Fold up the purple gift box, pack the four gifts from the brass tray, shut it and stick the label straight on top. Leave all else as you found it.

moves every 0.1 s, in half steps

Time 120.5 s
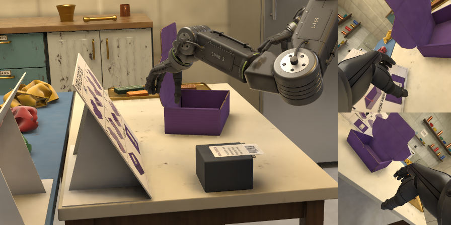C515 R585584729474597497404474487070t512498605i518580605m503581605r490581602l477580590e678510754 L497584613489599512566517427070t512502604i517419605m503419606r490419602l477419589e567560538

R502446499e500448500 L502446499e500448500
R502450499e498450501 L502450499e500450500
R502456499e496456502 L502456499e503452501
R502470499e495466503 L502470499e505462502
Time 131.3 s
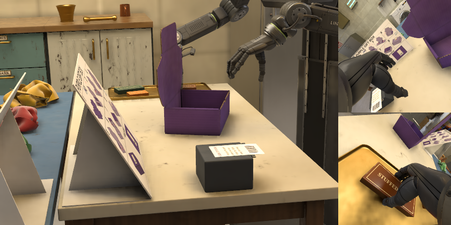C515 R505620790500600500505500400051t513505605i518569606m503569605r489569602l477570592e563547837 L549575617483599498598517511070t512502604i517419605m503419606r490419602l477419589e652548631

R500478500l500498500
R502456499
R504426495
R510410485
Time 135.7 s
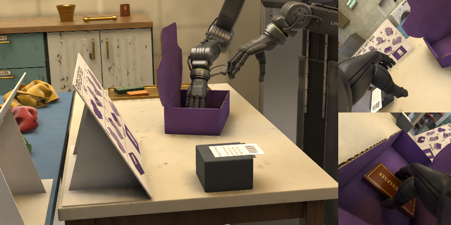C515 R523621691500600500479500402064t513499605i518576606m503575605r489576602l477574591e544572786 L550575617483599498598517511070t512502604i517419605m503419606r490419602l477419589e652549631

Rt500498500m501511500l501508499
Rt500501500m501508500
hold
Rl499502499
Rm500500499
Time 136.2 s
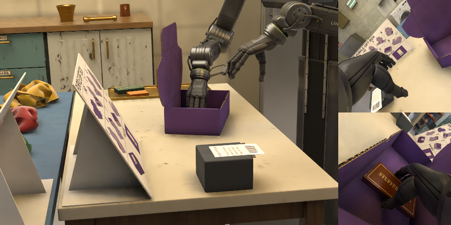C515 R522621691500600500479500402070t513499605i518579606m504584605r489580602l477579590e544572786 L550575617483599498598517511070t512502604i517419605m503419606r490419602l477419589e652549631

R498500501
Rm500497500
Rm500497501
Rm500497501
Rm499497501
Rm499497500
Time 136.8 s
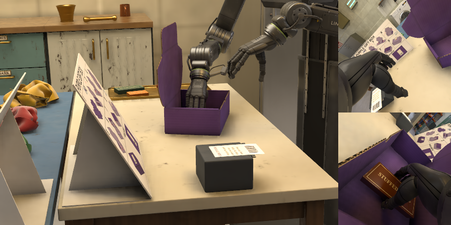C515 R522621690500600500479500402069t513499605i518579606m504581605r489580602l477579590e544572785 L550575617483599498598517511070t512502604i517419605m503419606r490419602l477419589e652549631

R500492504m499497500
R499460503m500497500
R500424500m500499500
R500396500
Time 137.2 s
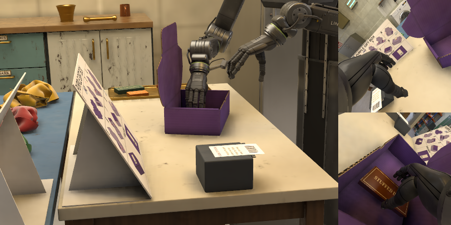C515 R522613690500600500479500402067t513499605i518579606m503579605r489580602l477579590e543571786 L550575617483599498598517511070t512502604i517419605m503419606r490419602l477419589e652549631

R500388504t500496500i500504500m500505500r500504500l500505498
R501400529499496503500i500505500
R502418560500492504500
R503440596500486509500
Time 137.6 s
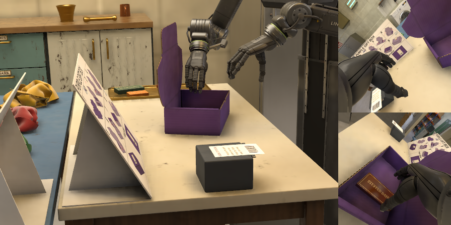C515 R522597696498600500482499402076t513495605i518584606m503583605r489584602l477584588e539569789 L550575617483599498598517511070t512502604i517419605m503419606r490419602l477419589e652549631

R504456620499482512500
R505474635499480512500
R506486641499480512500
R506494644499480512500
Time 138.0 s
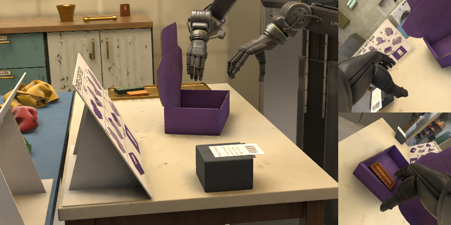C515 R522592718490599498493497400076t513495605i518584606m503583605r489584602l477584588e538559812 L550575617483599498598517511070t512502604i517419605m503419606r490419602l477419589e652549631

R505498642499480512500
R502500641499480512500
R493502637499478512500
R465506622499478512500
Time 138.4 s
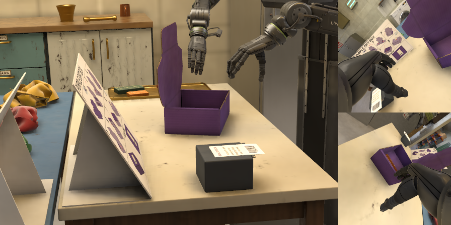C515 R522592742483598495505496400076t513495605i518584606m503583605r489584602l477584588e537534836 L550575617483599498598517511070t512502604i517419605m503419606r490419602l477419589e652549631

R435510604499478512500
R415514588499480512500
R410512579499482512500
R413510575499486512500
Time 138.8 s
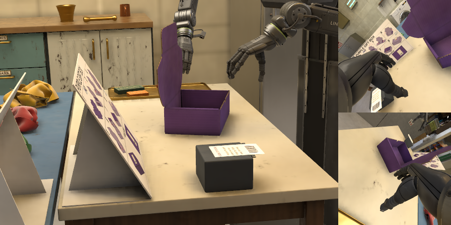C515 R510595755479597492517496401076t513495605i518584606m503583605r489584602l477584588e530510839 L549575617483599498598517511070t512502604i517419605m503419606r490419602l477419589e652549631

R416510573499486512500
R418510572498486513500
R413512575498484513500
R405512582497482515500
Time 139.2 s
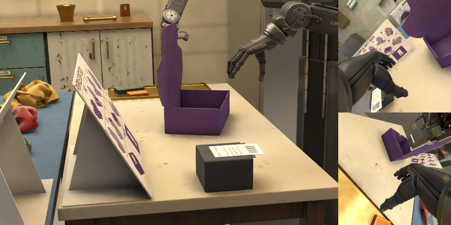C515 R493597769472596489526497404076t513495605i518584606m503583605r489584602l477584588e528504839 L550575617483599498598517511070t512502604i517419605m503419606r490419602l477419589e652549631

R400512584497482515500
R399512587497480515500
R397512588498480514500
R396514591498480514500
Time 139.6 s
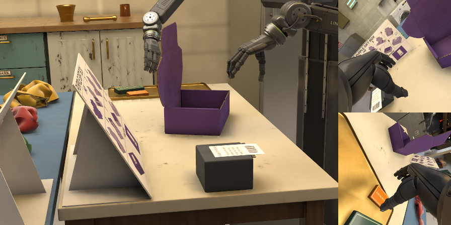C515 R474599784466593483538497408076t513495605i518584606m503583605r489584602l477584588e529511838 L549575617483599498598517511070t512502604i517419605m503419606r490419602l477419589e652549631

R397516592500482513500
R401516591500482513500
R428512565501486511500
R463508533
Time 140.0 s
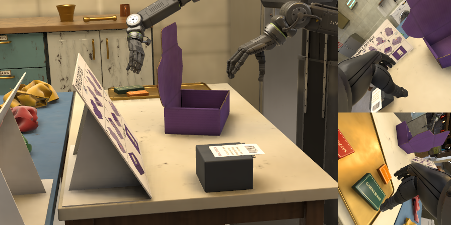C515 R459601797462590478547499412076t513495605i518584606m503583605r489584602l477584588e527526833 L549575618483599498598517511070t512502604i517419605m503419606r490419602l477419589e652549631

hold
hold
hold
hold
hold
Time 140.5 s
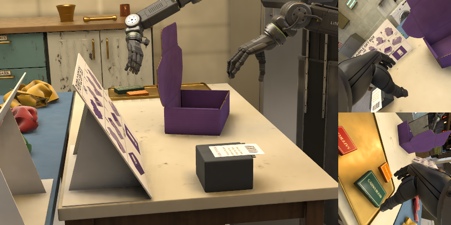C515 R458602798461590479548500412076t513495605i518584606m503583605r489584602l477584588e527528831 L549575618483599498598517511070t512502604i517419605m503419606r490419602l477419589e652549631

hold
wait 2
R498530496500506500500
R494562492499512498500
R493584490499512498500
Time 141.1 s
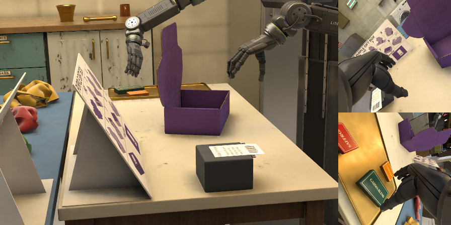C515 R457606797461590480545500411076t513495605i518584606m503583605r489584602l477584588e526531829 L550575618483599498598517511070t512502604i517419605m503419606r490419602l477419589e652549631

R495582494
R498568496
R502550499503502501500
R502528499
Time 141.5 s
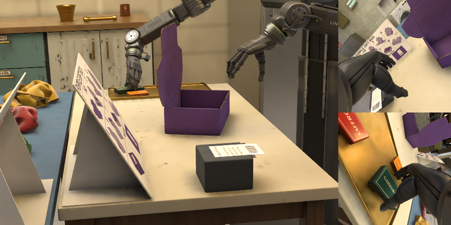C515 R456619797461590481542499409076t513495605i518584606m503583605r489584602l477584588e524541820 L549575617483599498598517511070t512502604i517419605m503419606r490419602l477419589e652549631

hold
hold
Rt500501500i500499500m500498500r500498500l500498501
Rt500504500i500496500m500495500r500496500l500496502
Rr500495500
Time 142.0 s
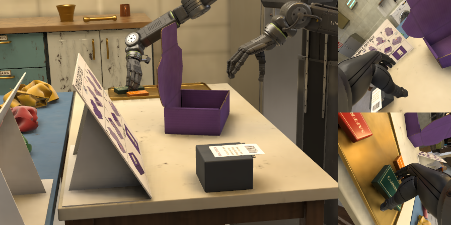C515 R456620797460590482542500409075t513496605i518583606m503582605r489583602l477583588e524542819 L549575617483599498598517511070t512502604i517419605m503419606r490419602l477419589e652549631

Ri500496500m500495500r500495500l500496502
Rt500503500i500496500m500495500r500495500l500496502
Ri500496500m500495500r500495500l500496502
Rt500503500i500496500m500495500r500495500l500496501
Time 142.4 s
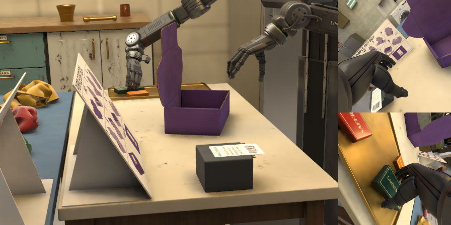C515 R456620797460590482542500409064t513501605i517579605m503575605r489576602l477577591e524542819 L549575617483599498598517511070t512502604i517419605m503419606r490419602l477419589e652549631

Rt500503500i500496500m500495500r500495500l500495501
Ri500496500m500495500r500495500l500496500
Rt500502500i500496500m500495500r500495500l499499499
Rt500502500i500495500m500495500r500495500l499501499
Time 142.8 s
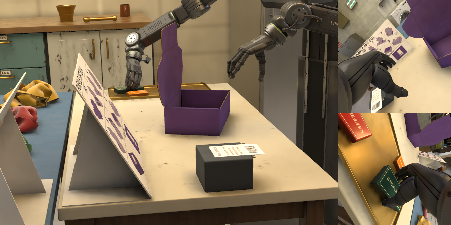C515 R456620797460590482542500409057t513503605i517575605m503570606r489570602l478569593e524542819 L549575617483599498598517511070t512502604i517419605m503419606r490419602l477419589e652549631

Rt500498500i501495500m500501500r500495500l499502498
Ri501495500m500501500r500495500
Ri501495500r500499500
Rt500498500i500495500r500501500l499498499
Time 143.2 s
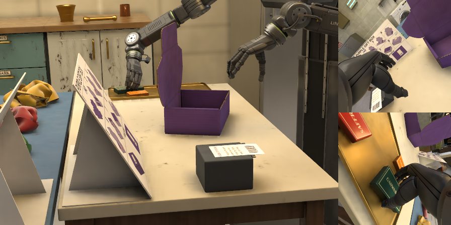C515 R456620797460590482542500409057t513501605i518571605m503570606r489565602l477570592e524542819 L549575617483599498598517511070t512502604i517419605m503419606r490419602l477419589e652549631

Ri500495500l500495500
Ri500495500l500494500
Rt500498500i500495500l500494500
Ri500495500l500494500
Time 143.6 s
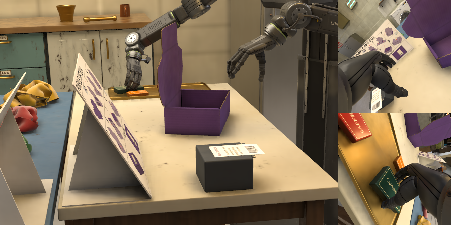C515 R456620797460590482542500409057t513499605i517567605m503570606r489567602l477564591e524542819 L549575617483599498598517511070t512502604i517419605m503419606r490419602l477419589e652549631

Ri500495500l500494500
Rt500499500i500495500l500495500
Rt500499500i501495500l500495500
Rt500503501i501498500m500498500r500499500l500505500
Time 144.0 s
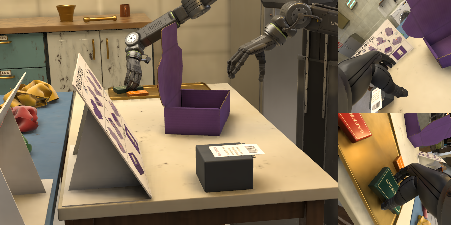C515 R456620797460590482542500409058t513497605i517564605m503570606r489567602l477557591e524542819 L550575617483599498598517511070t512502604i517419605m503419606r490419602l477419589e652549631

Rt500513501i500495499m500496499r500498500
Rt500522501i500491498m500494499r500497499
Rt501521500i500489498r500497499
Ri500486497m500496499r500497500
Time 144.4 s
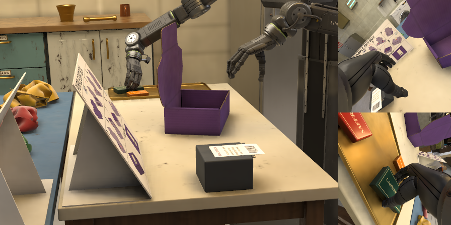C515 R456620797460590482542500409051t513502605i517565605m503566605r489564602l477563591e524542819 L549575618483599498598517511070t512502604i517419605m503419606r490419602l477419589e652549631

Ri500485497
Rm500496499
Rt501518500r501498500
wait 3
Re503510494
Re509518491
R502500499500500500500e511524487
